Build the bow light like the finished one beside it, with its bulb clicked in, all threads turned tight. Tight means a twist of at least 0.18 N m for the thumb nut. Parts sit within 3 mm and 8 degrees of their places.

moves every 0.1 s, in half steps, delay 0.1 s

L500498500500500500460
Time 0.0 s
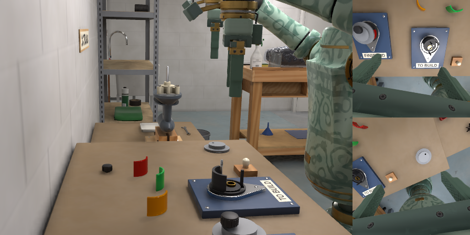C514 R525525531500600500511500599110e561480593 L525534429501600500510500599110e579503389

L503488507500500500460e506478504
L507472517500500500460e517440515
R503498501 L516486537500500500468e514448514
L527526563e492492507
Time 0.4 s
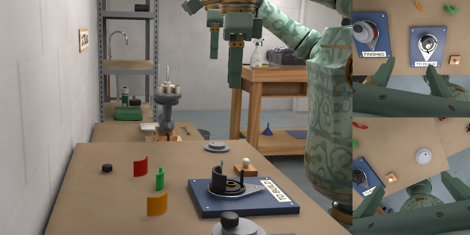C514 R525525531500600500511500599110e561480593 L525531432501600500510500599046e581497391

L529560581e474520504
L530576589e468514510
L534578592e462504519
L537578595
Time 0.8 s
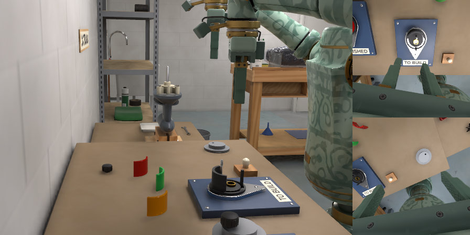C514 R525525531500600500511500599110e561480593 L531544449501600500510500599038e577497393

L536578593
L534580594
L534578594503502501500
L535580596
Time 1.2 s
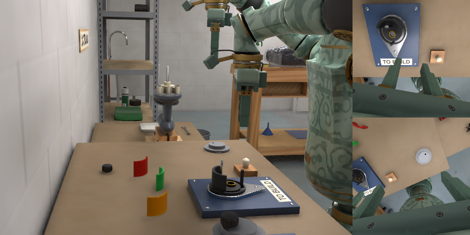C514 R525525531500600500511500599110e561480593 L539561470501600499510501599038e565496401

L533576590503500501500
L532574582
L525562563
L517548543
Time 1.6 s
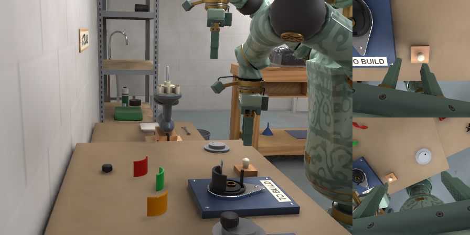C514 R525525531500600500511500599110e561480593 L545578488500600499511501599038e548497419

L509528522
L503512507
L503502501
hold
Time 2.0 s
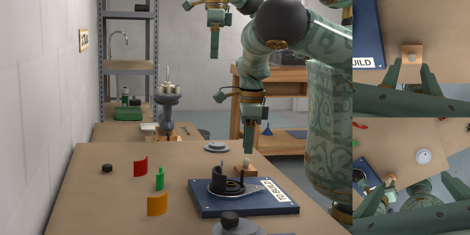C514 R525524531500600500511500599110e561480593 L547583492500600500511500599038e543501426

hold
hold
L498512501
L499526503
L501536502
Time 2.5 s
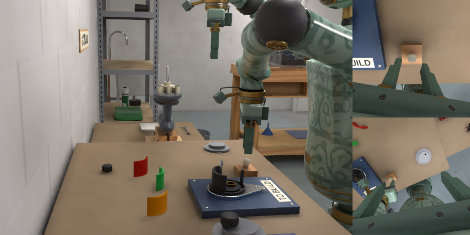C514 R525524531500600500511500599110e561480593 L547584492500600500511500599038e543502426

L501538502
L501530502
L500520500
L500510500
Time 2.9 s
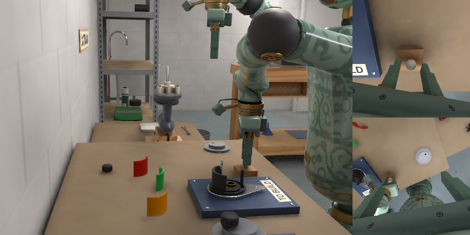C514 R525525531500600500511500599110e561480593 L547592493500600500511500599038e541507427

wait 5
L502498499
hold
hold
hold
L502502499500500500471
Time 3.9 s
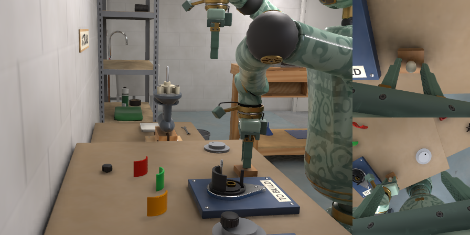C514 R525525531500600500511500599110e561480593 L547593493500600500511500599038e541508427

hold
hold
hold
L500496500
L500484500
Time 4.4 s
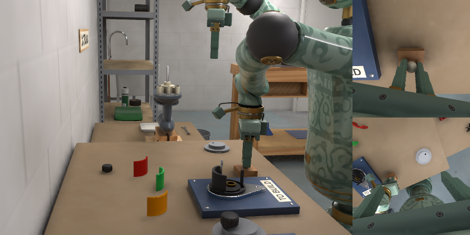C514 R525525531500600500511500599110e561480593 L547593492500600500511500599017e541508427

L500470500
L500448494
L495432481
L482438447500496500500
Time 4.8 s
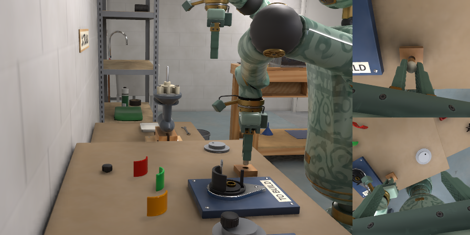C514 R525525531500600500511500599110e561480593 L546587492500600500511500599017e543503426

L466452412500494500500
L457466390500494500500
L455476384497494499500
L456484388
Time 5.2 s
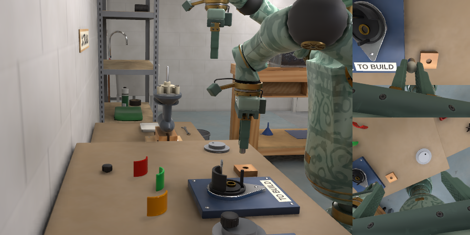C514 R525525531500600500511500599110e561480593 L540575475500600502507498600017e556501407

L459490400498496501500
L470500424498496501500
L480508450
L490508474
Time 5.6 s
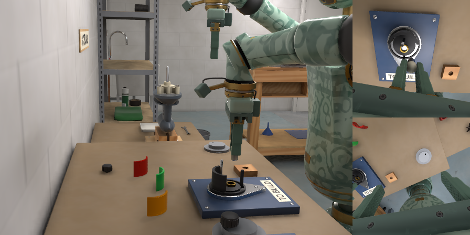C514 R525524531500600500511500599110e561480593 L532573454500600501504499600017e570507393

hold
hold
hold
L500516500
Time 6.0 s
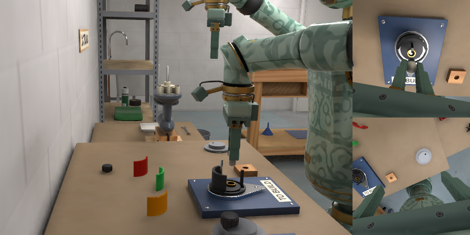C514 R525524531500600500511500599110e561480593 L531574451500600500504500600017e571509392

L499532503
L501540502
L500540500
L500534500
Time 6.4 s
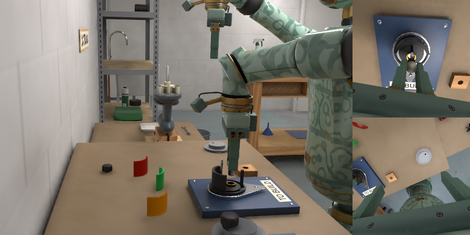C514 R525525531500600500511500599110e561480593 L530582451500600500504500600017e570511392

L500528500
L501522502
L501520502
hold
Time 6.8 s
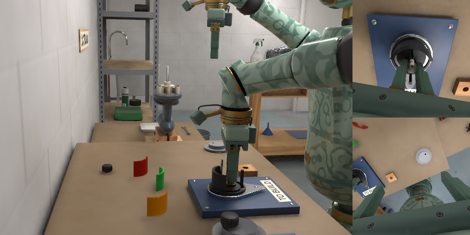C514 R525524531500600500511500599110e561480593 L530588451500600500504500600017e568513393

L502506499
hold
hold
L500512500
L500518500
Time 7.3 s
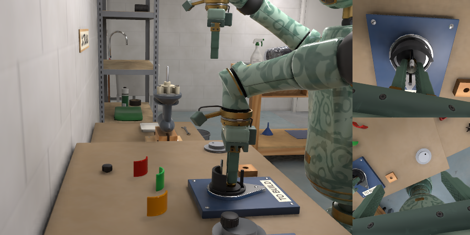C514 R526524531500600500511500599110e561480593 L530588451500600500504500600017e568514393

L500524500
L500528500
L500528500
hold
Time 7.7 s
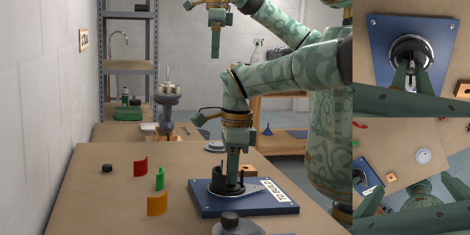C514 R526524531500600500511500599110e561480593 L530589451499600500504500600018e568514393

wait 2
L502514499
L502508499
L500504500
L501500502
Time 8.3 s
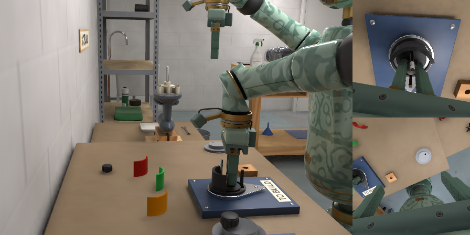C514 R526525531500600500511500599110e561480593 L530589451500600500504500600017e568514393

L501498502
hold
L501496502
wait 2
L500496500500500500511
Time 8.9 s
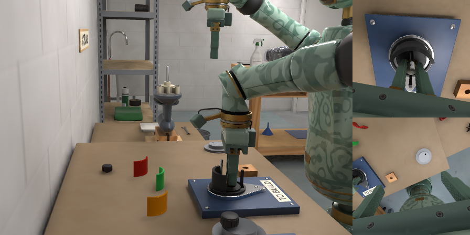C514 R525524531500600500511500599110e561480593 L530589451500600500504500600017e568514393

hold
hold
L502500499
L502488499
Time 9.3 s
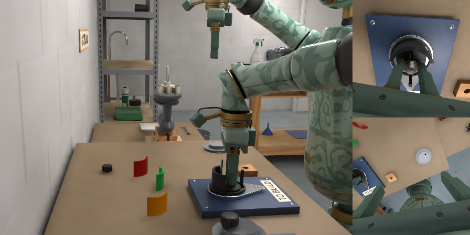C514 R525524531500600500511500599110e561480593 L530589451500600500504500600028e568514393

L503468501
L501444502500502500503
L498424501500506500500
L487426505500522500500
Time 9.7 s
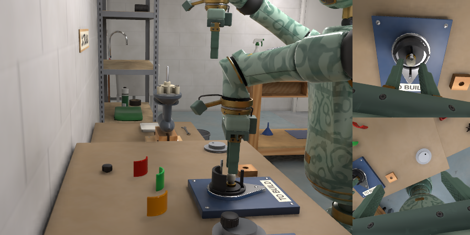C514 R525524531500600500511500599110e561480593 L530580451500600500506500600031e569512392

L469448514500544500500
L449478524497566499500
L434506530497582499500
L427520533500590500500e443508546
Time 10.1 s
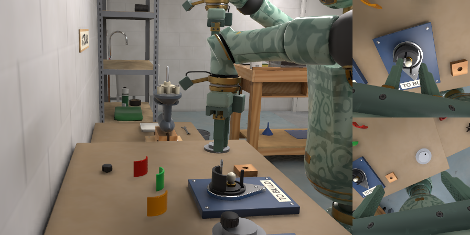C514 R526524531500600500511500599110e561480593 L522571455500600500543500590031e566507396

L427524533501592502500
L427524533501594502500
L427524533501594502500
L431526531501588502500
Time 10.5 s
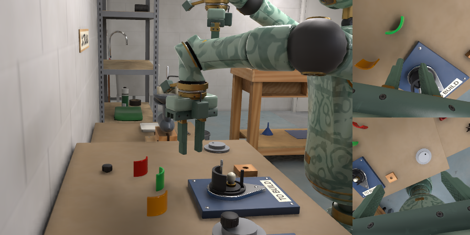C514 R525524531500600500511500599110e561480593 L505576462501600500591499541031e553511406

L436526529501578502500
L449526522499558503500
L462526517499534503500
L477520511501516502500
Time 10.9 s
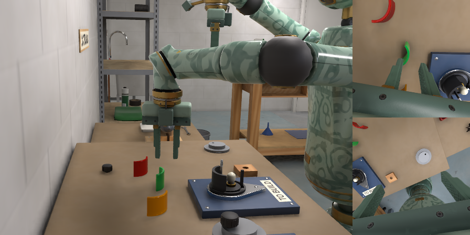C514 R525525531500600500511500599110e561480593 L493581467501600500600499490031e544518417

L491510504
hold
hold
L500500500
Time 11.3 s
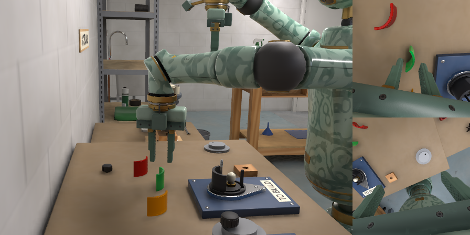C514 R525524531500600500511500599110e561480593 L491584468501600500599499486031e543520419

L501506497
L506518493501498502500
L507530491501496502500
L505538492500496500500
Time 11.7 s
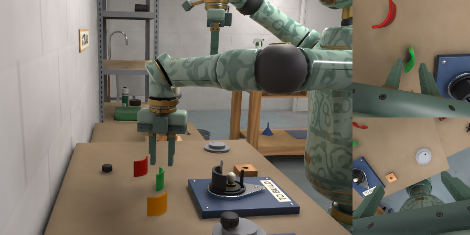C514 R525525531500600500511500599110e561480593 L491586467500600500599500487031e543521418

L504536494
L502528499500498500500
L502516499
hold
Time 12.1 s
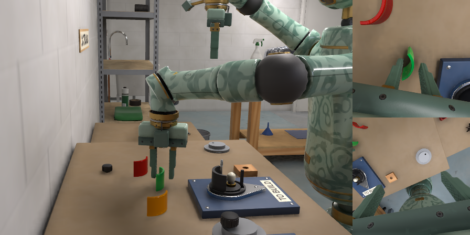C514 R525525531500600500511500599110e561480593 L492594466500600500599500489031e543525418

hold
hold
L501498502500500500469
hold
hold
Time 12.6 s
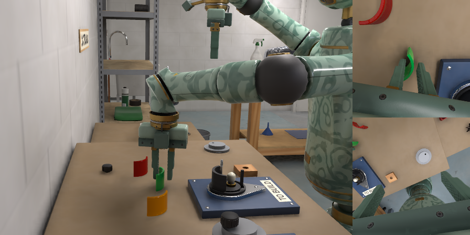C514 R525525531500600500511500599110e561480593 L492594466500600500599500489008e543525418

hold
L502490499
L502472499
L507448495500506500500
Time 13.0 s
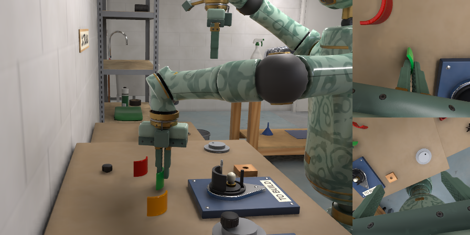C514 R525525531500600500511500599110e561480593 L492592466500600500599500489005e543525418

L520426490500514500500e512460482
L543424477500524500500e527456464
L571436462498536501500
L589448452499544498500
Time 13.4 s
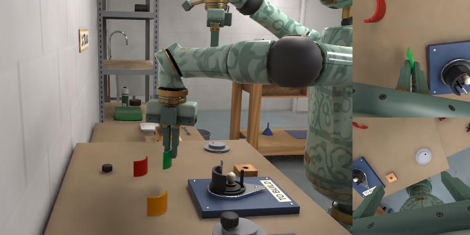C514 R525525531500600500511500599110e561480593 L498578463499600500597501476005e547518413

L594454448499546498500
L596458448499548498500
L598462449497548499500
L593480451497542499500
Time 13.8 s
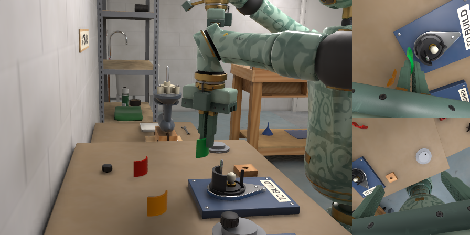C514 R525525531500600500511500599110e561480593 L518568452499600501583501444005e562515397

L582508457499536496500
L559528469499528496500
L532536483499516498500
L513530495
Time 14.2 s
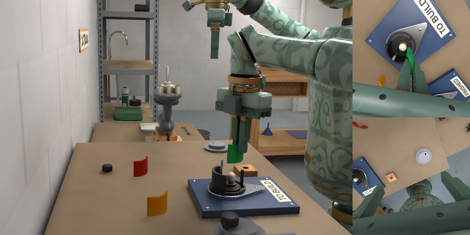C514 R526524531500600500511500599110e561480593 L533570444500600500567500425005e576519388

hold
L500502500
hold
hold
L502516499
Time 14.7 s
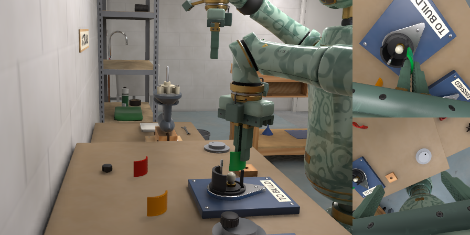C514 R525524531500600500511500599110e561480593 L534573444500600500566500425005e578520387

L502532499
L501538502
L499540503
L497536503
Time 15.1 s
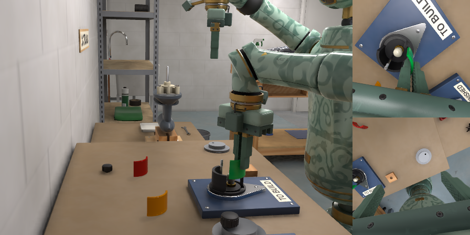C514 R525524531500600500511500599110e561480593 L534579444500600500566500425005e577522387

L499530503
L501522502
L501516502
L500508500
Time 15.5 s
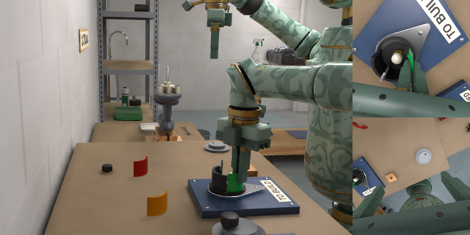C514 R525525531500600500511500599110e561480593 L534586445500600500566500425005e577524387

hold
hold
L502502499500500500510
L502502499500500500508
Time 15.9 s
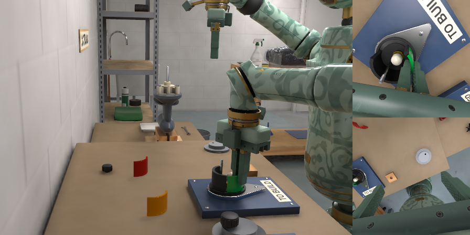C514 R525524531500600500511500599110e561480593 L534587445500600500566500425005e577524387

hold
hold
L501490502
L501472502
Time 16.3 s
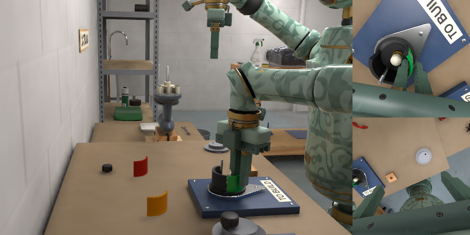C514 R525525531500600500511500599110e561480593 L534587445500600500566500425013e577524387

L500450500500500500517
L498430501
L479432517500496500500e475466514
L447450544500492500500e436464540
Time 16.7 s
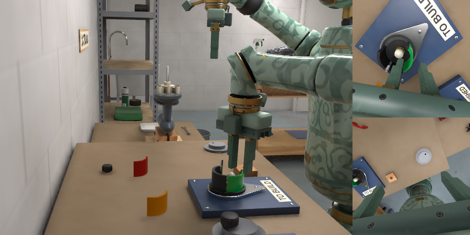C514 R525524531500600500511500599110e561480593 L533577445500600500566500425030e577522387

L418478564499490498500
L407506575500488500500
L403520576501486502500
L403522576501484502500
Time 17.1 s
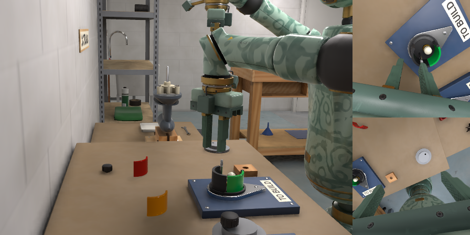C514 R525525531500600500511500599110e561480593 L517571457501600500571499430030e560516399

L403522576501486502500
L402524579501486502500
L405526576501486502500
L411528569501488502500
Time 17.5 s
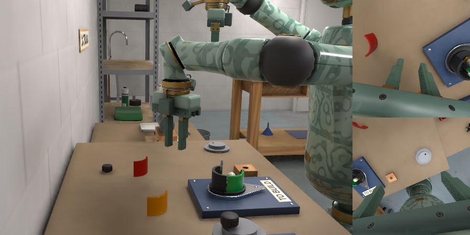C514 R525524531500600500511500599110e561480593 L496576473501600500579499438030e543518419

L431528555501492502500
L454528537
L473520519501498504500
L490510506
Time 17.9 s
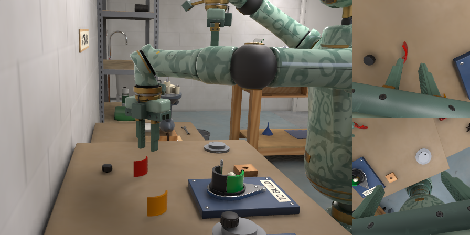C514 R525525531500600500511500599110e561480593 L480582485501600500582499443030e535523439

hold
hold
hold
L499514498500502500500
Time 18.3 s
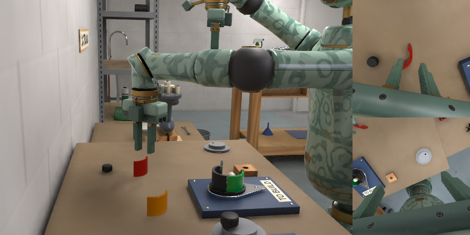C514 R525524531500600500511500599110e561480593 L479583486500600500583500444030e535524440

L497528497500504500500
L497536499500504500500
L498538501500504500500
L500532500e499512503
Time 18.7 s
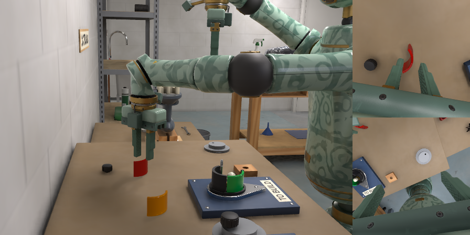C514 R525525531500600500511500599110e561480593 L478589486500600500581500442030e535527441

L502520499
L502510499
hold
hold
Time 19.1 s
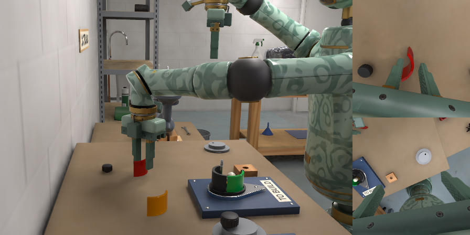C514 R525525531500600500511500599110e561480593 L478594486500600500581500441030e534529441

L501498502
L501498502500500500470
hold
hold
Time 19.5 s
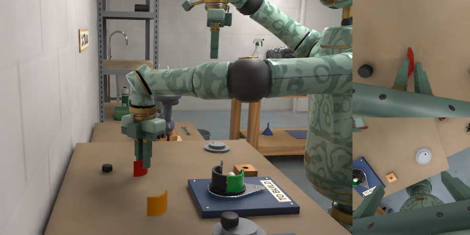C514 R525525531500600500511500599110e561480593 L478594486500600500581500441006e534529441

hold
L502496499
L504480499500498500500
L507460495500492500500
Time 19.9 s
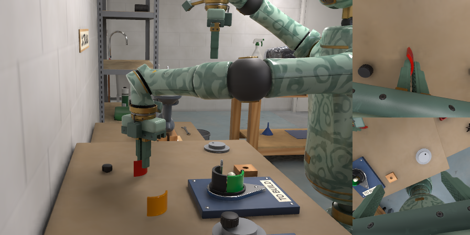C514 R525525531500600500511500599110e561480593 L479593486500600500581500441005e534529441

L522446489500474500500
L541444480500454500500
L564452466500436500500
L582462457499420498500
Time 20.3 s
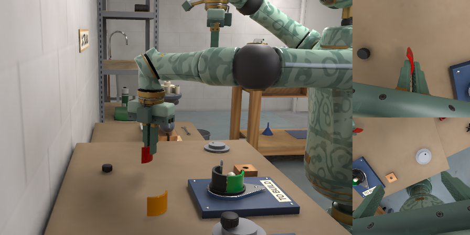C514 R525525531500600500511500599110e561480593 L485582483499600500593501463005e536522434

L591468454501412497500e542444421
L591468454500412496500e547446428
L593468453500410496500
L593470451499410498500
